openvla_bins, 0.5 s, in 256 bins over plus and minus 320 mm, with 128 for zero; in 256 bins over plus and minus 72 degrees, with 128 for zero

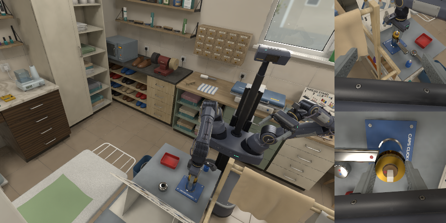R 147 370 1022, -9 81 58, -42 50 -76, 48. L 518 99 917, -84 54 3, -34 -57 75, 110. Base. Camera 993, 9 -81 -58

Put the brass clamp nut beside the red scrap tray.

128 128 128 137 47 70 89 128 128 128 128 128 128 255 128 128 128
